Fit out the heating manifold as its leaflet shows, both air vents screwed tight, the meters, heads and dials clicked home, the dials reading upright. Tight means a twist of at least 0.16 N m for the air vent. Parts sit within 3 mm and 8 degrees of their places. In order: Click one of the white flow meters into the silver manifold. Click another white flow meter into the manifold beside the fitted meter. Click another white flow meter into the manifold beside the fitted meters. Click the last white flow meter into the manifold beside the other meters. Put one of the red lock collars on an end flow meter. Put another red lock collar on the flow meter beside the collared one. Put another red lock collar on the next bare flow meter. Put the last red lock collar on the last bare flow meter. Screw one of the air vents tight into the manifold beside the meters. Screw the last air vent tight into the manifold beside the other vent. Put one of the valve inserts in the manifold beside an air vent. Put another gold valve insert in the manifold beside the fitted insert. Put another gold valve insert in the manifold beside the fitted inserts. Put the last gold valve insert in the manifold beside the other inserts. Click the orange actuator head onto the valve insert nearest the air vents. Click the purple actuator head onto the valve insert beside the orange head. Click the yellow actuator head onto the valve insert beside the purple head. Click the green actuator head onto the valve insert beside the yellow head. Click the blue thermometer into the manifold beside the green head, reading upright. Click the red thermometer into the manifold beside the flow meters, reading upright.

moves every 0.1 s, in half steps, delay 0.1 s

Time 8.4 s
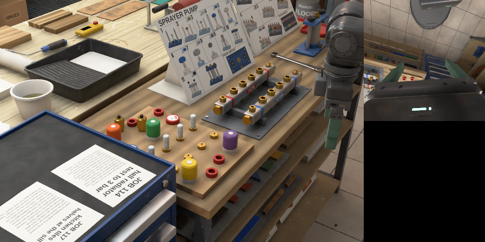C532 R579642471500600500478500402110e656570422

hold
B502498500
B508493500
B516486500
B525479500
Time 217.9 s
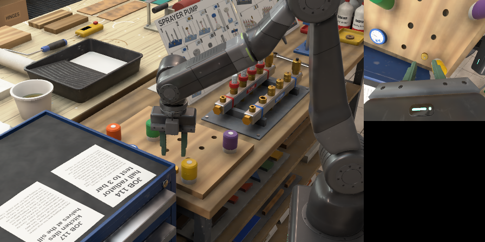C532 R496693519500600500600500491040e565576498

R502552501
R502540501
R503524499
R503510499500500500475
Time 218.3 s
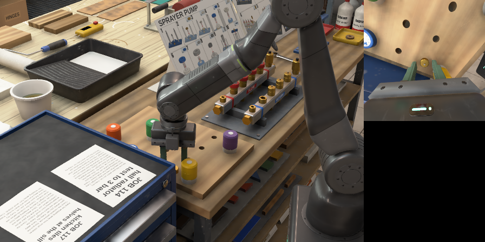C532 R496704520500600500600500491040e558579498

hold
hold
hold
hold
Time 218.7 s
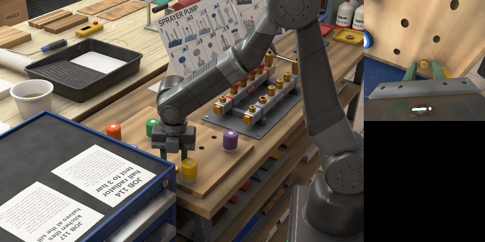C532 R496705520500600500600500491040e557580498

hold
hold
hold
R502498501500500500490
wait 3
R500484500
R501466498
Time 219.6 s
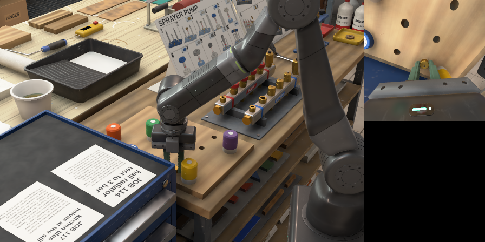C532 R496705520500600500600500491022e557580498

R503444499
R505430504
R523424523500504500500
R542428546500508500500
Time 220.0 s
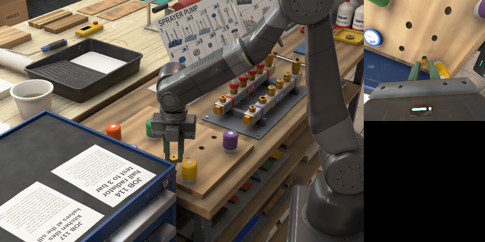C532 R496697520500600500600500491022e564577498

R560450564500510500500
R570472575500512500500
R574486581501514498500
R576488582501516498500
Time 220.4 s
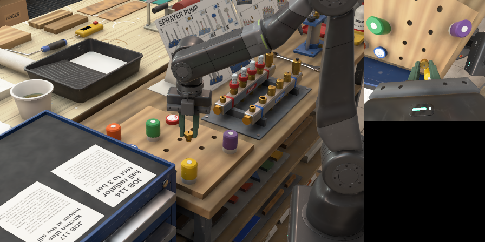C532 R508683532499600500599501484022e578573500

R574490581501518498500
R574490581503518499500
R574490583503520499500
R574490583500520500500
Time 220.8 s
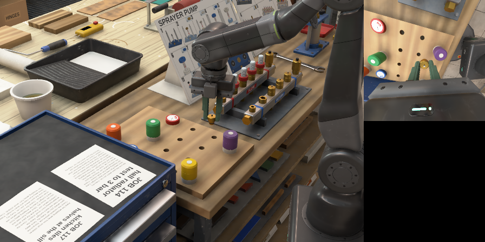C532 R524681550500600500596500472022e585572502

R574490583500520500500
R574490583503518499500
R574490581503518499500
R574490581501518498500
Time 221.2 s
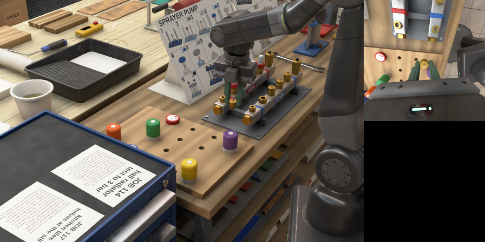C532 R540679567499600500591501458022e589571505

R574492583501516498500
R572496582501514498500
R567504574501514498500
R556514563501512498500
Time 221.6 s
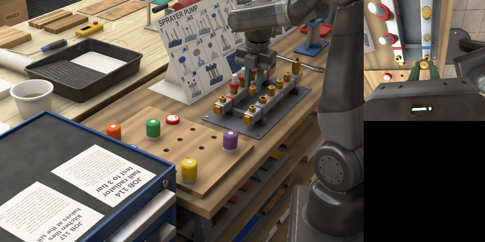C532 R556677585499600499585500448022e589572512

R536524539
R515530517503502499500
R503524503
R498514499
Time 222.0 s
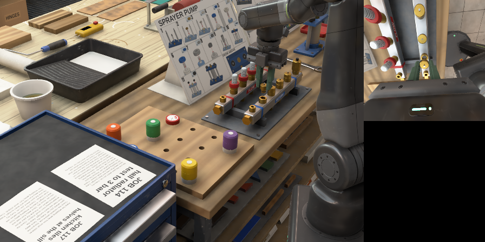C532 R564682594500600500582500443022e587574519

hold
hold
hold
R501506498
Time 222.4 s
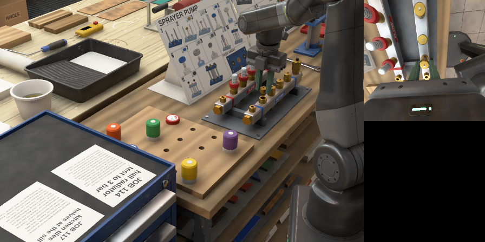C532 R564684594500600500582500443022e587574520

R502512496500502500500
R502518496
R499520497
R498518499
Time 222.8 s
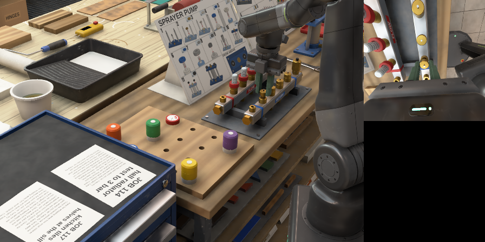C532 R564687594500600500582500442022e586575521

R501512498
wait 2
R499500497
hold
R499500497500500500514
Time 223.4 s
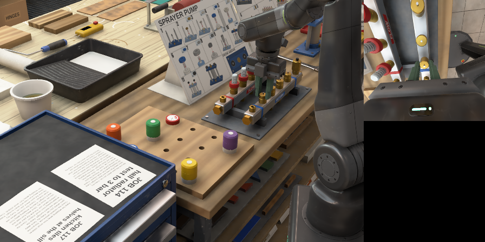C532 R564689594500600500582500442022e585575522

hold
hold
hold
R501498498
hold
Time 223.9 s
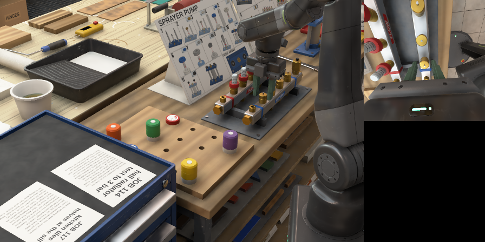C532 R564689594500600500582500442036e585575523

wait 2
R501490498
R501474498
R497450497500500500521
R489424495
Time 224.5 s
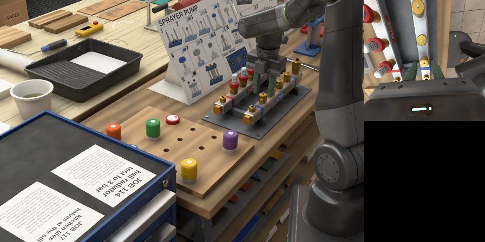C532 R564686594500600500582500442036e586575521

R467426486
R432452471
R405480462
R396496459
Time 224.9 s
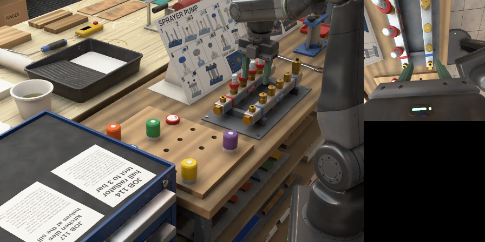C532 R554673590500600500582500442057e588573514

R396506459
R394508458
R394510458
R395510460
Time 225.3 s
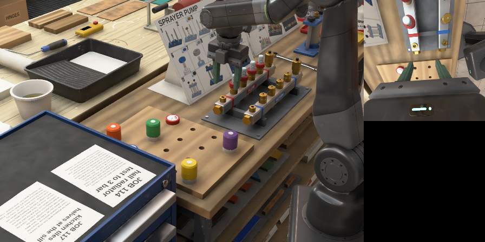C532 R531674582501600500582500442057e581574514

R396510459
R396508459
R396508459
R396510459
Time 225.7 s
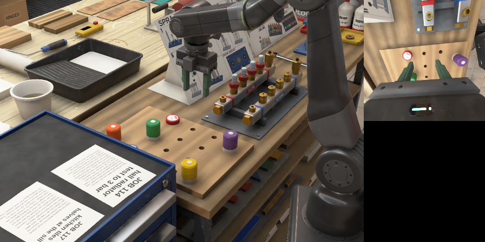C532 R509676573501600500582499442057e570577515

R396510459
R398508459
R398508459
R398508459
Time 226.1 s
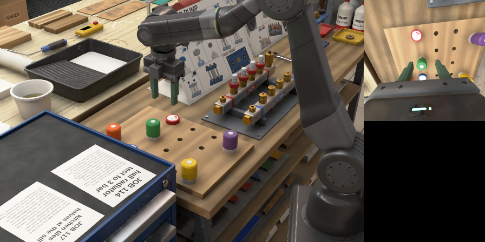C532 R486678565501600500582499442057e557582515

R398508459
R398510459
R405516462
R416524467
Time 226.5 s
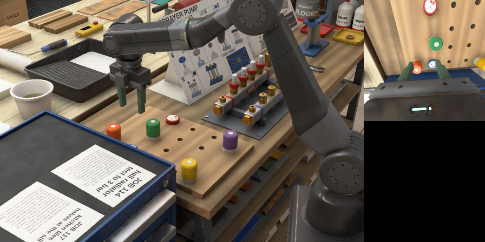C532 R466680558501600500582499442057e542590515

R441530475
R469532487
R491526496
R501518498
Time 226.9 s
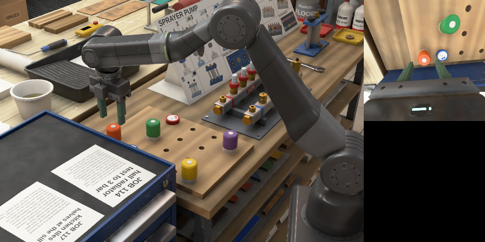C532 R452687553501600500582500442057e531598514

R503508499
hold
hold
hold
R502506501
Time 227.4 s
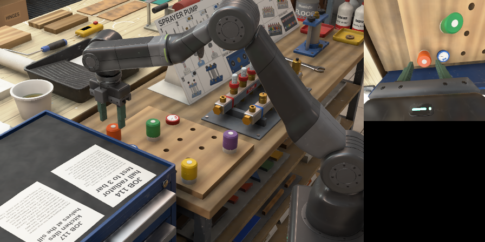C532 R452689552500600500582500442057e531598514

R502520501
R503536499
R503550499
R503546499
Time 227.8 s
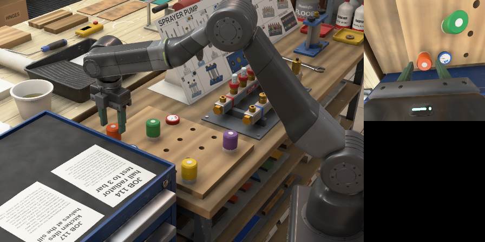C532 R452694553500600500582500442057e529599514

R502528501
R504512502502500501475
R503504499
hold
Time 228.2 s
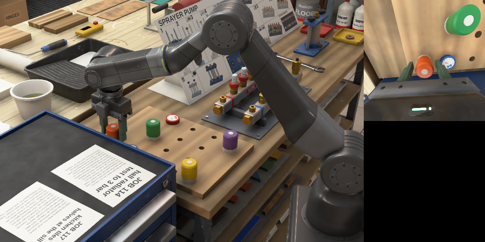C532 R453700553500600501582500442057e527601515

hold
R502498501
hold
hold
hold
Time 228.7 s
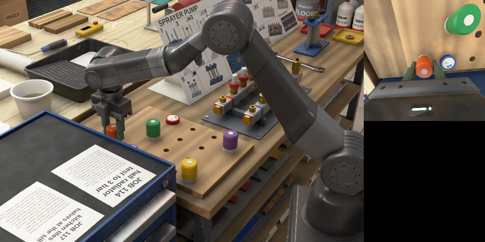C532 R453700553500600501582500442040e527601515

R503482499499500502490
R503460499
R504432500
R509414504
R535416519
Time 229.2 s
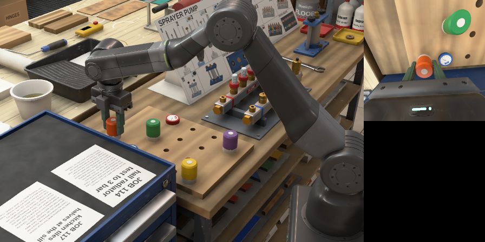C532 R453693553499600500582501442040e530599514

R563430535
R584454548
R593472552
R595484553
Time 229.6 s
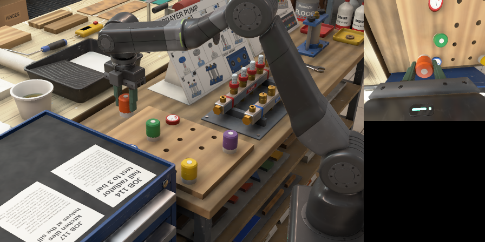C532 R465678560499600500582501442040e542590515

R597486554
R597488554
R597486554501500498500
R596486555
